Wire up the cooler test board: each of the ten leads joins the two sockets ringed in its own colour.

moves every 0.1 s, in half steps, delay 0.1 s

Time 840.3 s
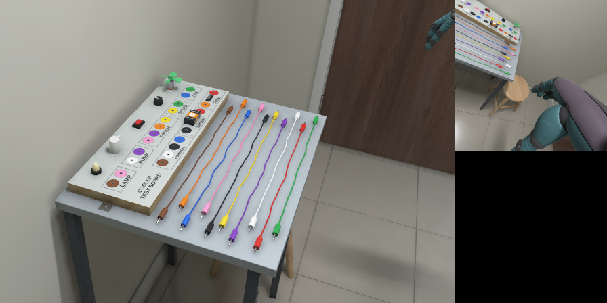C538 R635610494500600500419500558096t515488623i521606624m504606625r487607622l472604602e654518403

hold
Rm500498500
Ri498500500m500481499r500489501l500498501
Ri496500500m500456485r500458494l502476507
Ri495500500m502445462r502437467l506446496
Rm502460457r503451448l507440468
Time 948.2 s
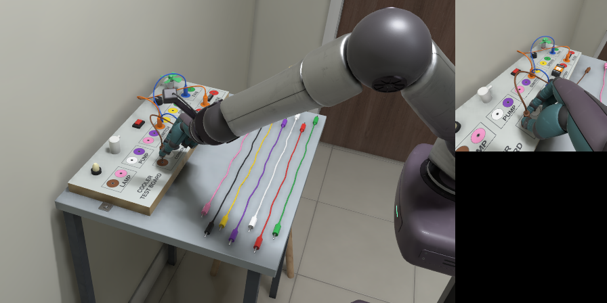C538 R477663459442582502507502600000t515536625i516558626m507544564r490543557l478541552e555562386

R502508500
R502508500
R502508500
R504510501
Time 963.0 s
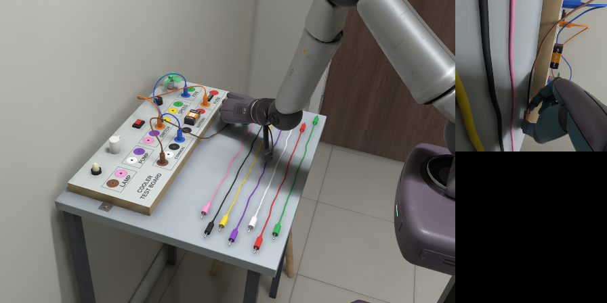C538 R518676517506556583400499509008t514530624i515563626m507543574r490540566l479539560e557561452

hold
Rt501504500i501495500
hold
Rt500504500i500494500
Rt500504500i500494500
Rt500500499i500497499
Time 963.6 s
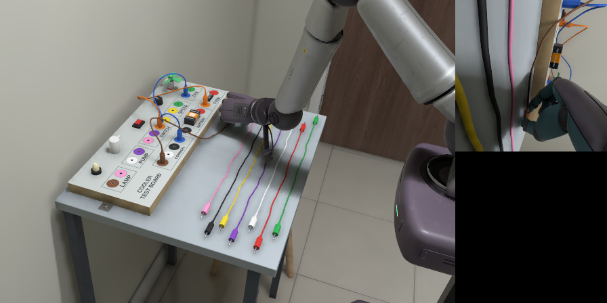C538 R518676517506556583400499509003t515534624i516560626m507543574r490540566l479539560e557561452

Rt501505499i501494498m500500499r500500499l500500499
Rt501508498i501492497m500500497r500500497l501500497
Rt501507498i501494498
Rt501507498i501493498m500500497r500500497l501500497
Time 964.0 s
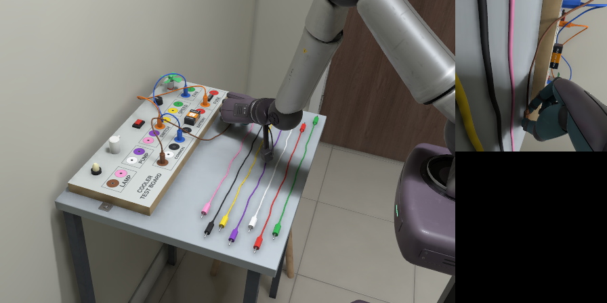C538 R518676517506556583400499509002t515534624i516557626m507543573r490540565l479539559e557561452

Rm500500497r500500497l500500497
Rm500500497r500500497
hold
Rm500500497r500501498l500501499
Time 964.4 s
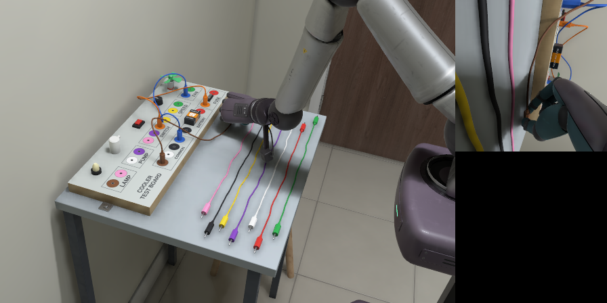C538 R518676517506556583400499509001t515534624i516557626m507543569r490540560l479539555e557561452

hold
R502494500
R502478500m500501499r499501499l500501499
R500456498
R499428496
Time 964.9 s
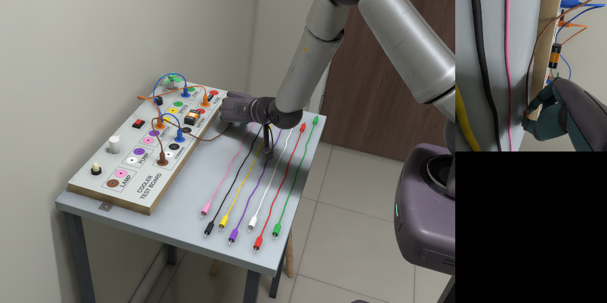C538 R518675517506556583400499509001t515534624i516557626m507544566r490541559l479540553e557560452

R493406491498504500500
R481384479490514501500e554418423
R470382467479522503500e547424400
R463404460475526504500t501508498e530444395
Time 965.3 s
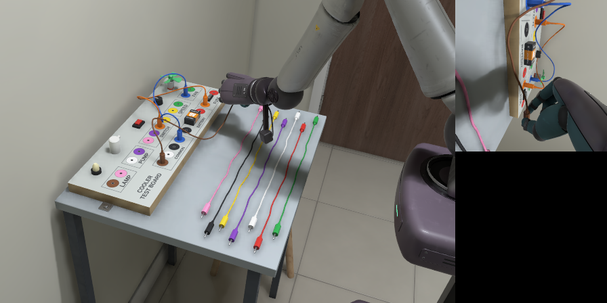C538 R516660515510558581401499513001t515534624i516557626m507545566r490541558l478541553e564550446

R465434461475526506500t501507498m500500499r500501499e510470406
R467456465475524506500e493488414
R470464467477524507500e481500410
R470466467477522507500e480506414
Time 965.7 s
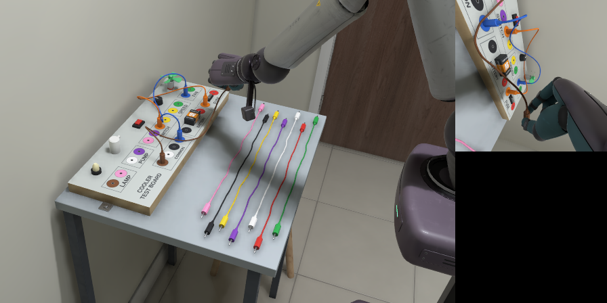C538 R511649509519569570404499527001t515534624i516557626m507545565r490542558l478541553e568543430

R468470467478522509500e487506437
R468476469480520511500e505496481
R470480471480520511500e518488517
R476482472480522509500e525484538
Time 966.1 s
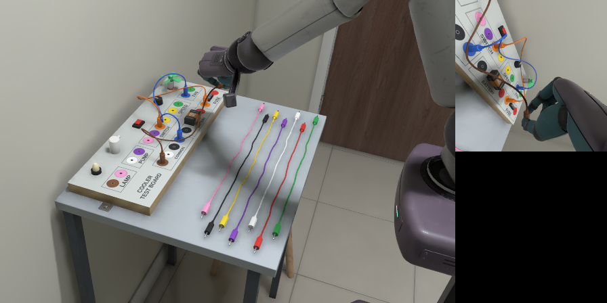C538 R506645504523577560407499537001t515534624i516557626m507545565r490542558l478541553e566543419

R476482472480522509500e524486540
R465480461474528512500
R448478442465540521500
R432474425457550530500
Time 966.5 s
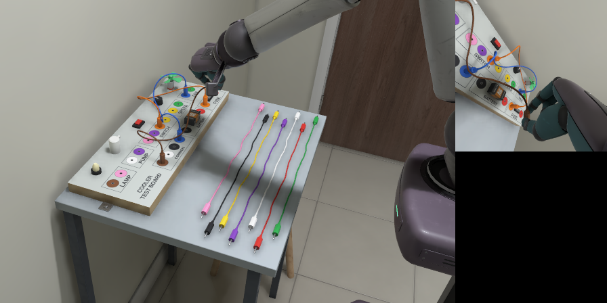C538 R502643498525584548412498548001t515534624i516557626m507545565r490542558l478541553e570541425

R426476412454556536500
R425482408455558542500
R423486408459558544500
R423492406462558549500
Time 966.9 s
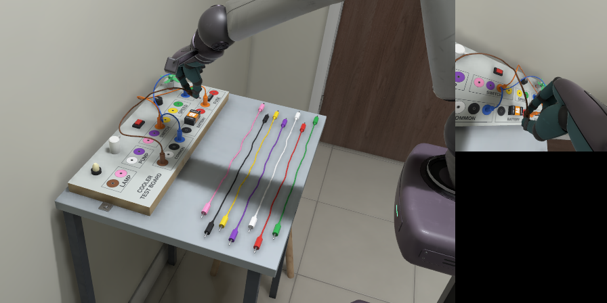C538 R488639482516598516434499575001t515534624i516557626m507545565r490542558l478541553e570541427

R423498404468558552500
R425504404472558554500
R426510402478558555500
R426516402482556556500i501494498
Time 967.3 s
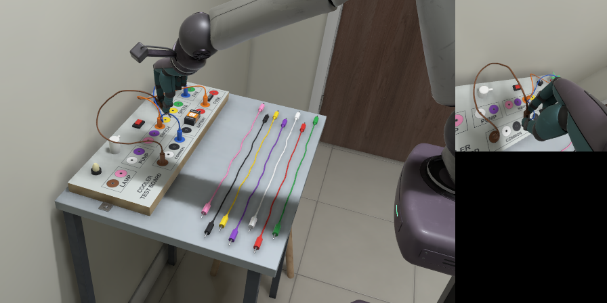C538 R474639466489599496462499592001t515534624i516557626m507545565r490542558l478541553e567543421

R426526398487556559500
R426540400491554557500e451566380
R430556401496550554500t502507498
R439572418498538542500
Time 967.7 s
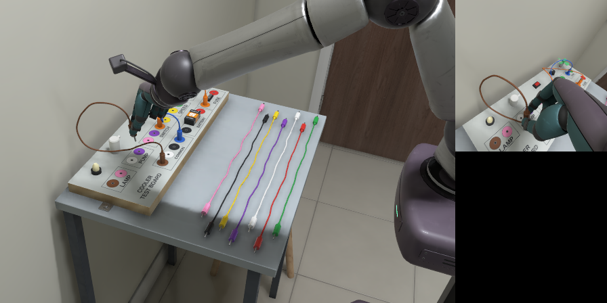C538 R463643451461592497489499599001t515534624i516557626m507545565r490542558l478541553e560550404

R456586441500524526500
R474584468t501507498
R490574486
R499552496
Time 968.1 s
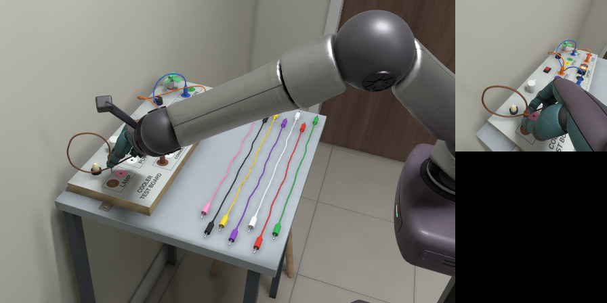C538 R453657440445583504506499600001t515534624i516557626m507545565r490542558l478541553e552564389

hold
hold
hold
hold
